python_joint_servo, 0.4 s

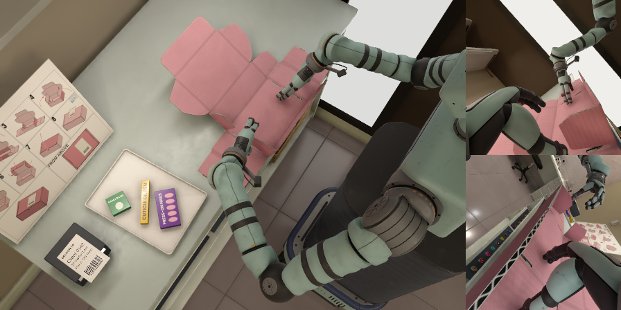R joints 19 22 -18 100 72 -81 -37, 462 -128 832, 32 -2 -95, 17 98 4, 81, tips 12 -11 103, 17 86 105, 4 89 105. L joints 25 45 -28 99 119 -57 -40, 445 127 921, 7 -51 -86, -31 81 -50, 65, tips 13 0 104, 18 -78 105, 4 -78 105. Torso joints 297. Base. Camera 171 651 2162, 21 -33 -92, -81 -58 2
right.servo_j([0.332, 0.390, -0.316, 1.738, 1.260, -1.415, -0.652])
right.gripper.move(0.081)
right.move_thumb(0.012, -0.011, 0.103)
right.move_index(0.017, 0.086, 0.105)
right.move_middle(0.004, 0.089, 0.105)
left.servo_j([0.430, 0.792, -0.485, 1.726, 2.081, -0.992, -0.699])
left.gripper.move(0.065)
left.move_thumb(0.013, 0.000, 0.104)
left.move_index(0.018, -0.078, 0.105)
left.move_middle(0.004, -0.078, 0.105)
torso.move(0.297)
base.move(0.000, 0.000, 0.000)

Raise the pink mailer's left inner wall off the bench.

right.servo_j([0.325, 0.381, -0.315, 1.709, 1.253, -1.391, -0.684])
right.gripper.move(0.071)
right.move_thumb(0.023, 0.001, 0.106)
right.move_index(0.019, 0.074, 0.107)
left.servo_j([0.343, 0.806, -0.427, 1.773, 2.062, -0.955, -0.775])
left.move_thumb(0.013, 0.001, 0.104)
